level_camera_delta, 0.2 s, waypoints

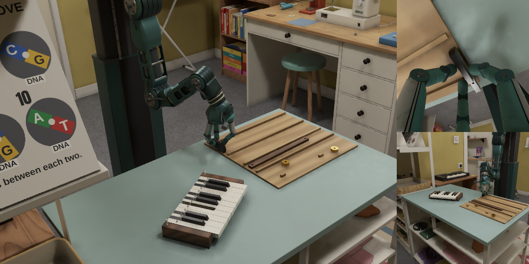R 22 795 1420, -9 99 11, -92 -13 36, 24, tips 0 -20 152, 18 10 152, -18 10 152. Base. Camera 836, -3 47 88, 100 6 0

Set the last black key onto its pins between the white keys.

R500501500500500500501t500500500i500500500m500500500 B500500500
